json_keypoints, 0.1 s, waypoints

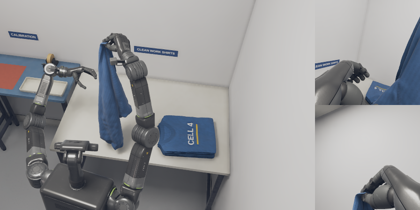R 493 29 1601, 29 86 -42, 72 10 69, 0, tips 14 41 125, 22 51 126, 5 52 126, -13 47 122, -28 49 110. L 591 210 1205, -27 -84 -48, -76 49 -43, 64, tips 15 -7 124, 21 -86 125, 4 -87 125, -12 -87 122, -27 -89 109. Base. Camera -467 -479 2444, 63 17 -76, 31 -95 4
{"right": {"points": [458.0, -73.8, 1651.9, 485.8, 28.1, 1594.2, 500.2, 30.0, 1608.0], "thumb": [14.1, 40.8, 125.1], "index": [21.7, 50.7, 125.8], "middle": [4.9, 51.5, 125.8], "ring": [-12.6, 46.9, 121.8], "little": [-28.1, 48.8, 109.5]}, "left": {"points": [623.2, 310.7, 1262.6, 559.2, 230.9, 1187.0, 623.5, 189.9, 1223.0], "thumb": [15.3, -7.2, 124.1], "index": [21.1, -86.5, 125.2], "middle": [4.2, -86.6, 125.1], "ring": [-12.3, -86.9, 121.9], "little": [-27.4, -88.8, 109.0]}, "base": [0.0, 0.0, 0.000]}

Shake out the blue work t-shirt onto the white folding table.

{"right": {"points": [455.2, -74.4, 1657.5, 481.5, 28.9, 1601.5, 495.8, 30.8, 1615.4], "thumb": [19.3, 74.6, 108.5], "index": [18.8, 30.9, 116.8], "middle": [5.0, 42.0, 121.0], "ring": [-12.6, 46.8, 121.8], "little": [-27.9, 49.6, 109.5]}, "left": {"points": [635.4, 305.1, 1247.4, 564.3, 221.7, 1183.2, 631.9, 183.1, 1212.4], "thumb": [15.2, -8.5, 124.1], "index": [21.1, -87.0, 125.2], "middle": [4.2, -86.4, 125.1], "ring": [-12.4, -87.4, 121.9], "little": [-27.3, -88.1, 109.0]}}
